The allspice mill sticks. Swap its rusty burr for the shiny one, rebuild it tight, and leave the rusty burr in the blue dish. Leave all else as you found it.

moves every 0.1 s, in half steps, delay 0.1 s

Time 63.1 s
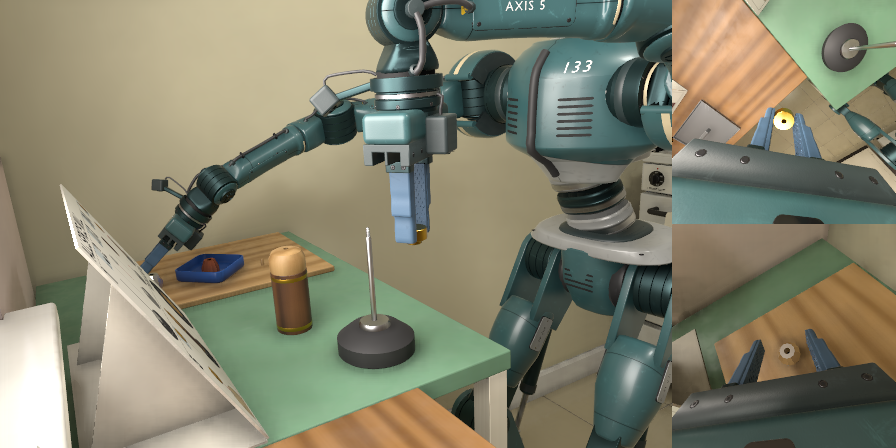C515 R399586517426567494491500600058e500527559 L516543393500600500551500586026e590491408

R500528500
R500518500
R500512500
R500506500
hold
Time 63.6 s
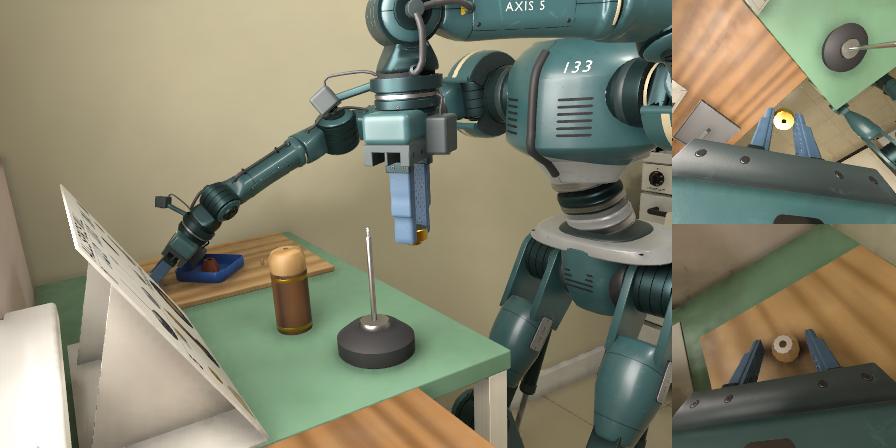C515 R399592517426567494491500600058e500530558 L516543393500600500551500586026e590491408

hold
R500500500500502500462
hold
hold
hold
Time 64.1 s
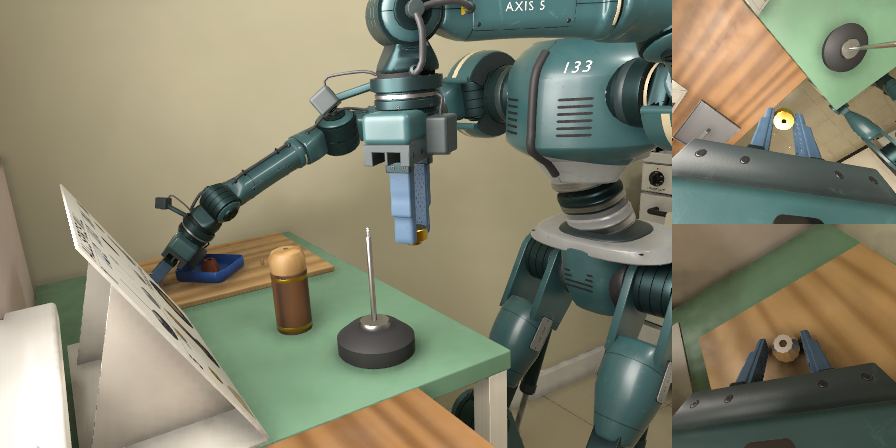C515 R399592517426567494492500600035e501530557 L516543393500600500551500586026e590491408

hold
hold
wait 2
R500486500
R502472499
R507458497
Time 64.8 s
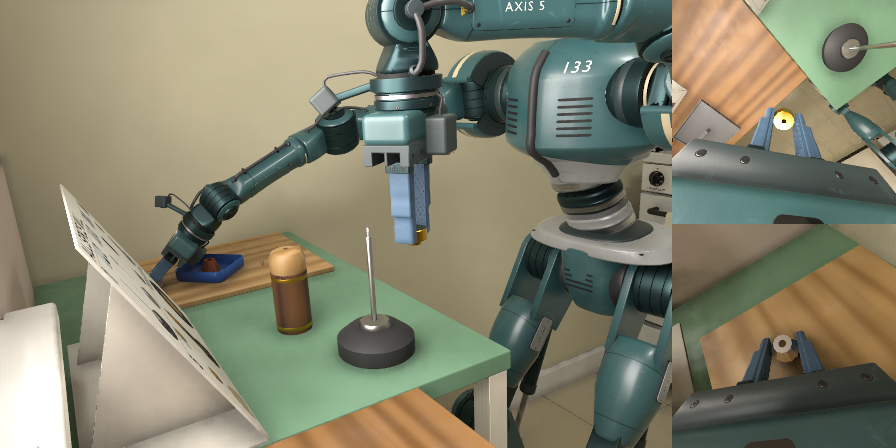C515 R399589517426567494492500600035e500528558 L516543393500600500551500586026e590491408

R514448491
R521430488
R527414483
R531406481e501442530 Le498500501
R534406479e501446521
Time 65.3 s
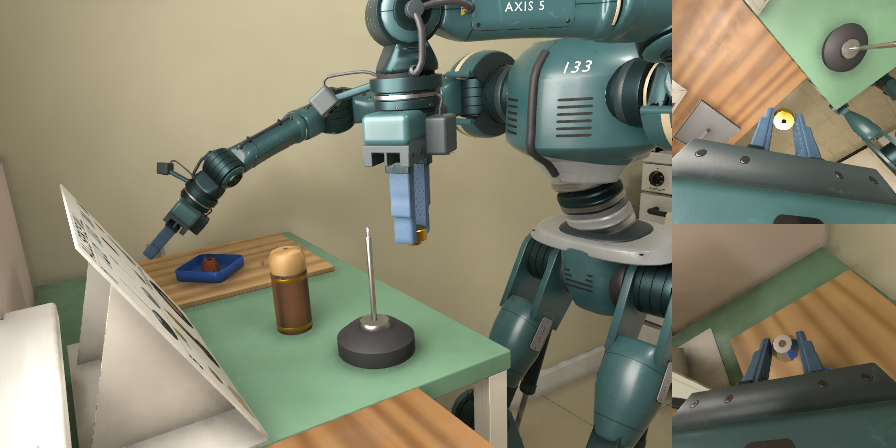C515 R405570513426567494492500600035e500516567 L516543393500600500551500586026e590491408

R544412472500498500500e503452521
R556422464500496500500e505458520
R568440457500492500500e506464517
R579458447500486500500e507468514
R586476444500484500500
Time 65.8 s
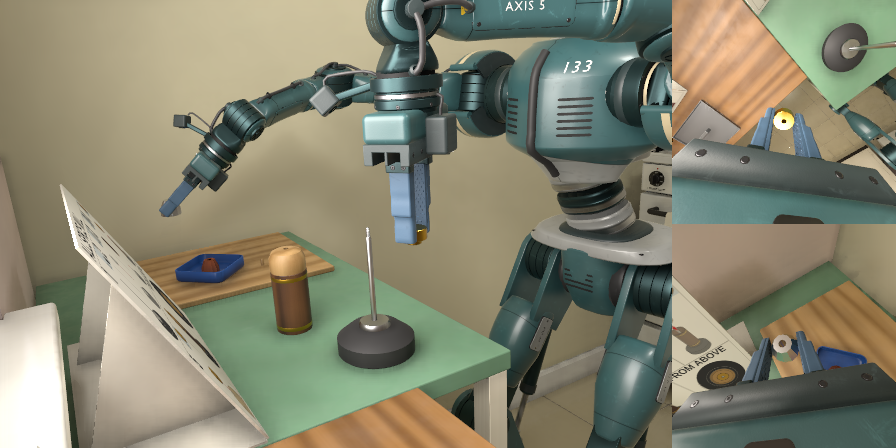C515 R422551503426567490486500599035e501505572 L516543393500600500551500586026e590492408

R588486443500486500500
R588492443500486500500
R591492439502484499500
R590490442502486499500
R588490443499486498500
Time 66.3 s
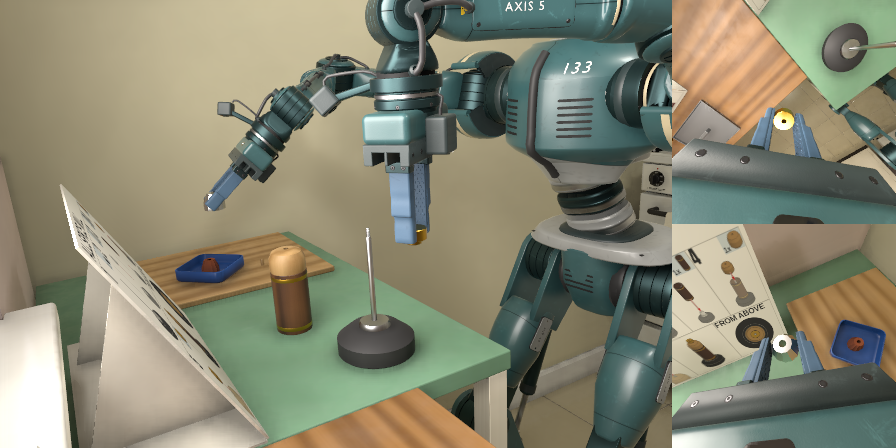C515 R446548487428567480473499596035e502502571 L516543393500600500551500586026e590491408

R588492443499486498500e501484473
R588492443500486500500e501482469
R588492443500486500500e502484462
R586492444500486500500
R588492443500486500500
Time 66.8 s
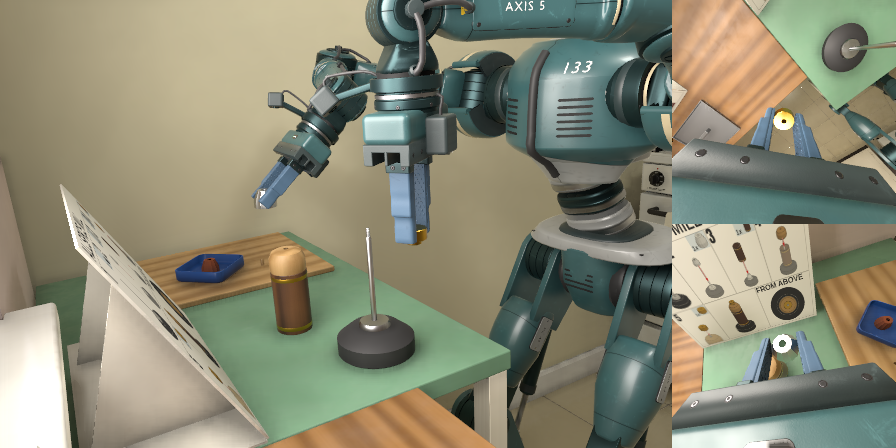C515 R472546470432567470459500591035e502498562 L516543393500600500551500586026e590492408

R589494445500486500500
R589496445500488500500
R588498443500490500500
R586500444500490500500
R587500445500490500500e518488431
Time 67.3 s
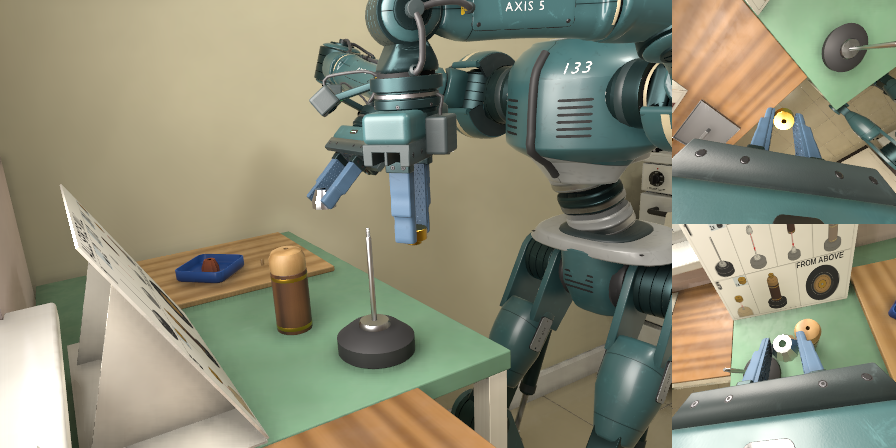C515 R496545454436567463450500586035e504496546 L516543393500600500551500586026e590491408

R586500448500490500500e523488432
R577498452500492500500e524490438
R561500460499494498500
R544498470499494498500
R523500487
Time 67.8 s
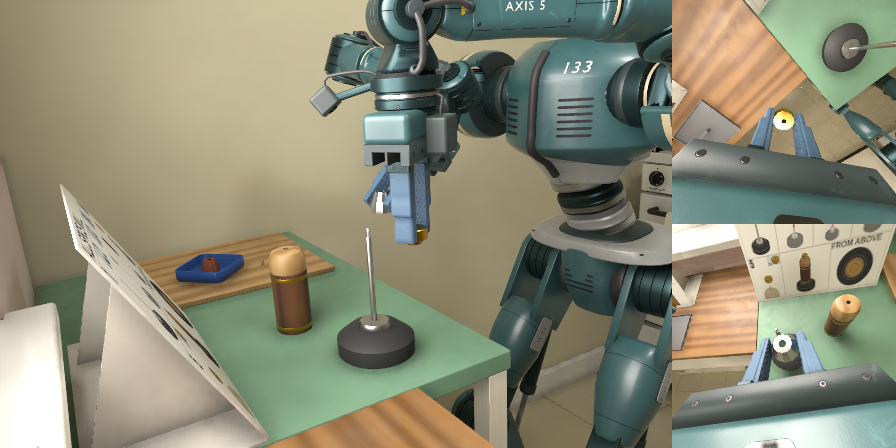C515 R512545444438567459445500583035e510494531 L516543393500600500551500586026e590491408

hold
R500500500
hold
R497500499
R481500489
R466500479
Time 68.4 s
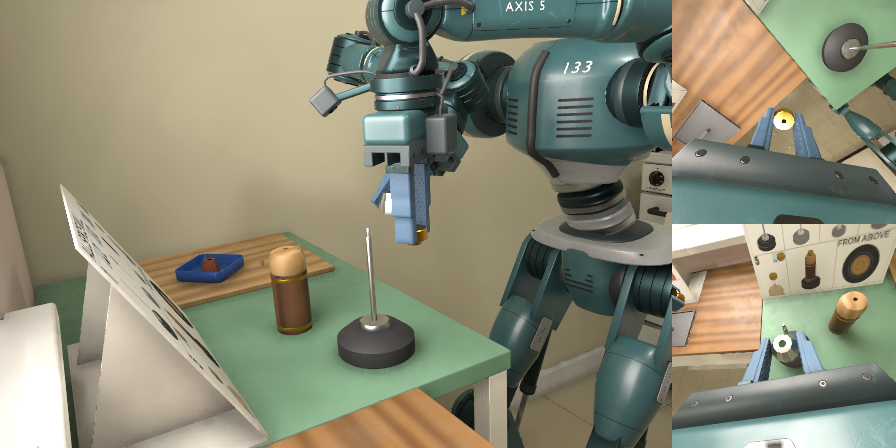C515 R510545442439567458444500583035e510495530 L516543393500600500551500586026e590491408

R460500472
R461500474
R474504483
R489508492
R498512496
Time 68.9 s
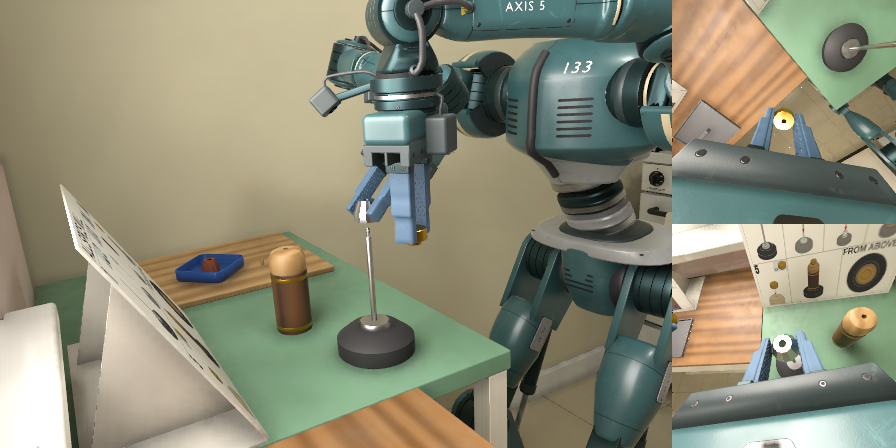C515 R503547437439567458444500583035e510497529 L516543393500600500551500586026e590491408

R500512500
R501512502
R501512502
hold
hold
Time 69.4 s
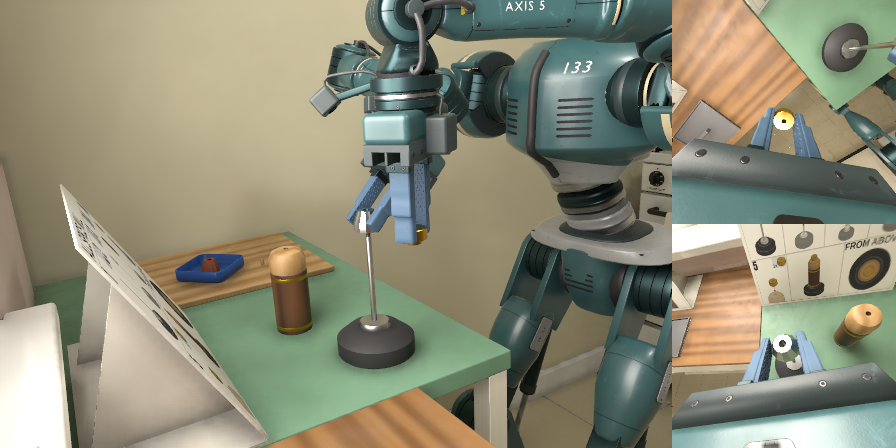C515 R503550437439567458444500583035e509499529 L516543393500600500551500586026e590491408

hold
R500512500
R500524500
R500536500
R502542499
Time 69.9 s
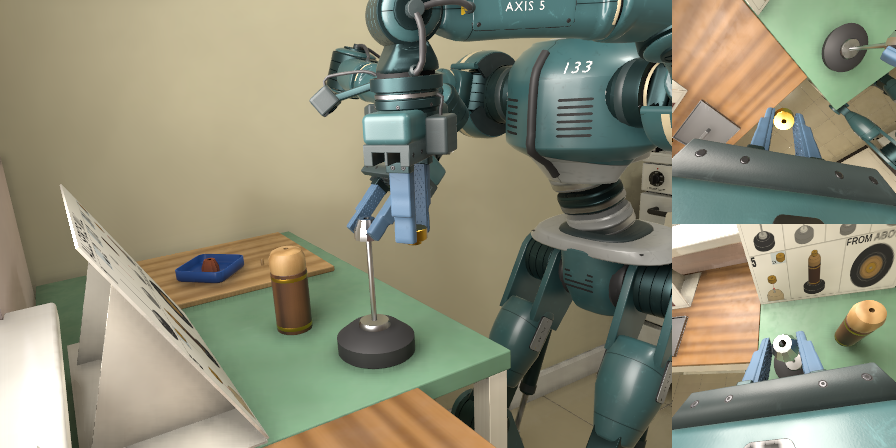C515 R503556437438567458444500583035e509501528 L516543393500600500551500586026e590491408

R502556499
R501568502
R501574502
R500574500e504534485
R500566500e506532484
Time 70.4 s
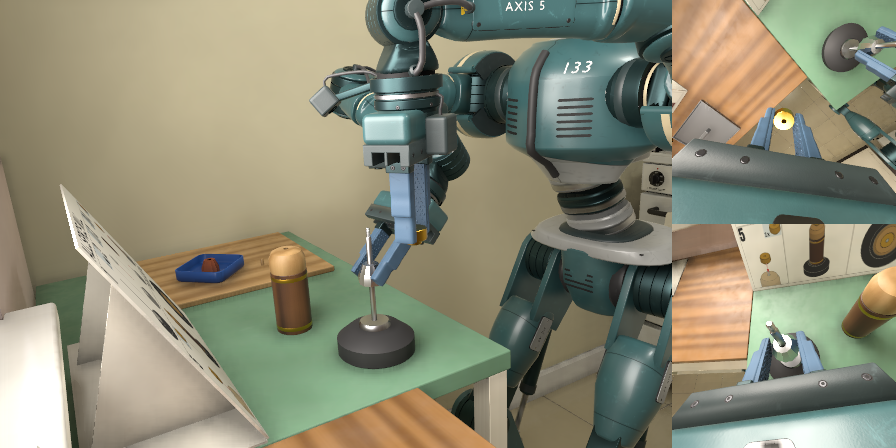C515 R504575437438567459444500583034e509511525 L516543393500600500551500586026e590492408

R501552502
R501534502
R500522500
R500516500
R500512500
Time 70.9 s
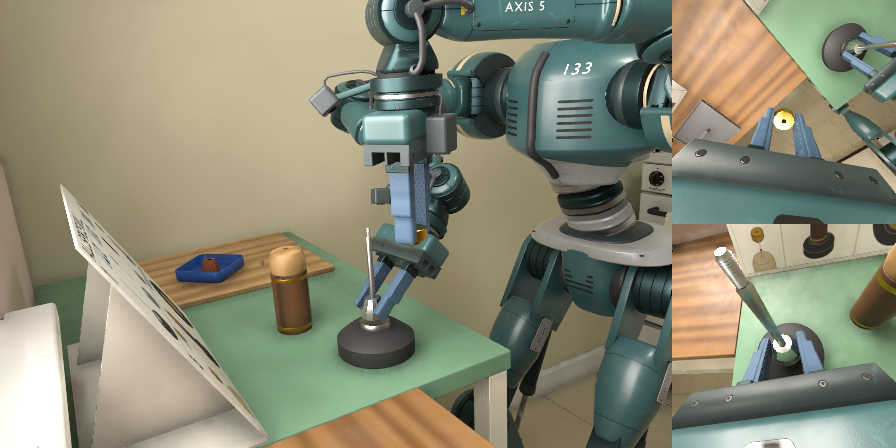C515 R503582437438567458444500583034e509516523 L516543393500600500551500586026e590492408

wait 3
R500502500
R500506500
hold
hold
R501506502502502499524
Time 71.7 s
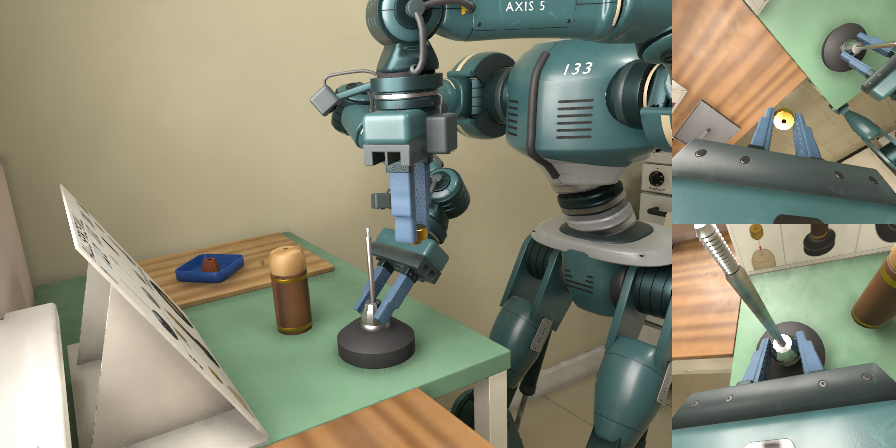C515 R503583437438567458444500583034e509517523 L516543393500600500551500586026e590492408

hold
hold
hold
R503498501
R512486507
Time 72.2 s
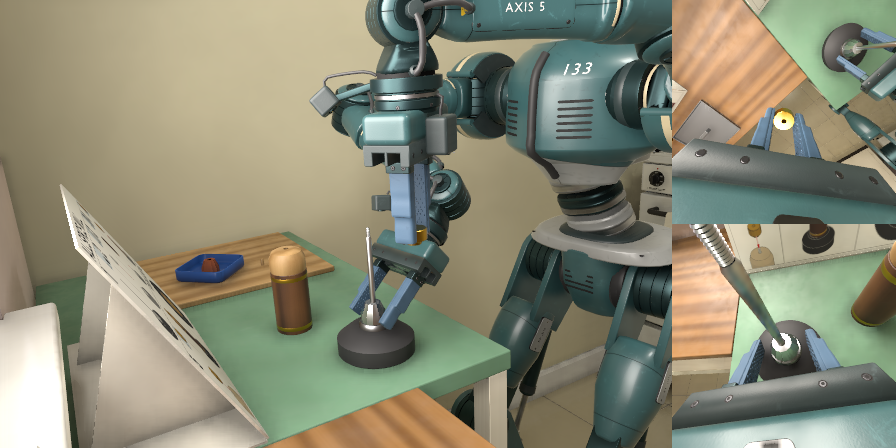C515 R504584437438567459445500583058e510517523 L516543393500600500551500586026e590492408

R523470516500500500527
R526466518
R526468518
R530468521500500500500
R532466525
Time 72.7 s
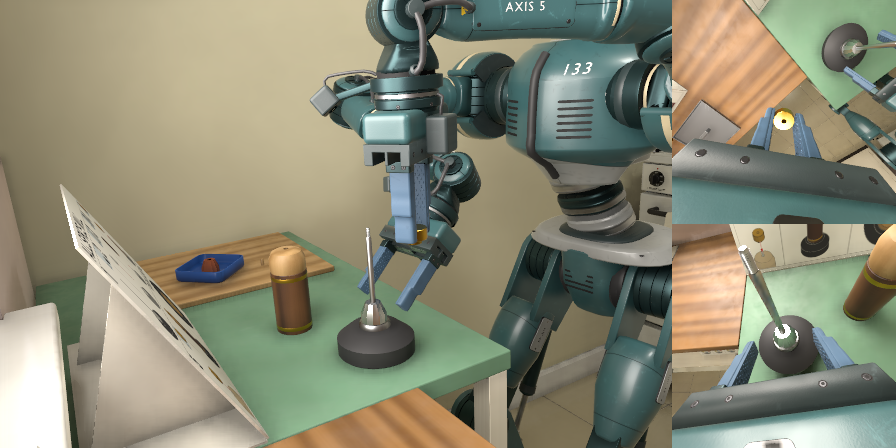C515 R511575442438567459445500583085e509512525 L516543393500600500551500586026e590492408

R520472528496498502500
R504480531495496504500
R480492536492490511500
R459502544487484515500
R443506552484482517500
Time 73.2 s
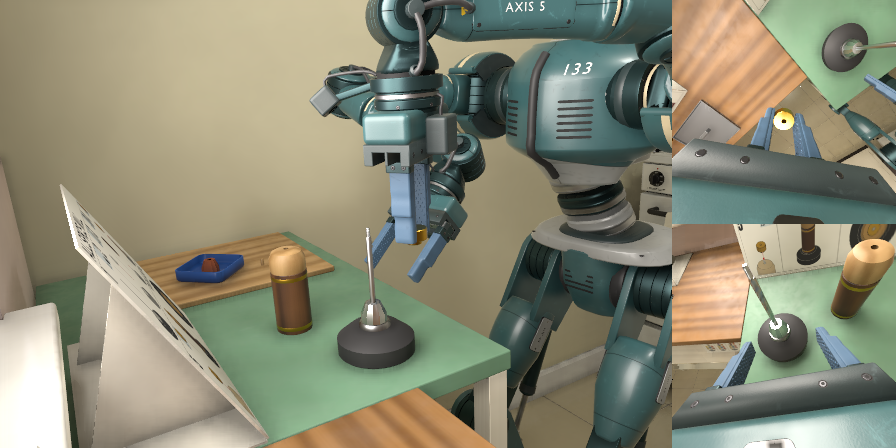C515 R511571450437561452440501580085e504509536 L516543393500600500551500586026e590492408

R434508558480480518500
R430510562478478519500
R432510561478478519500e488518619
R435508559480478518500e500534622
R438506556483480519500e510548624 Le500500500
